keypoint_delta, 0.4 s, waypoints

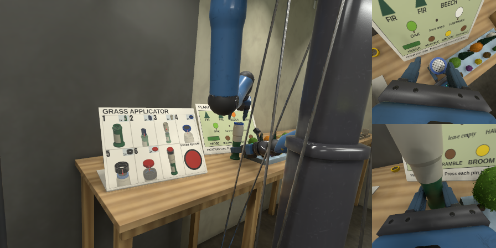R 292 321 1119, -59 31 74, 78 0 62, 41. L 275 145 1115, 5 84 55, 100 0 -9, 64. Base. Camera 372, 1 18 98, 100 -7 0

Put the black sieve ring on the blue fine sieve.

R500500500507500506492500494 L352469513504503507478535425 B500500500
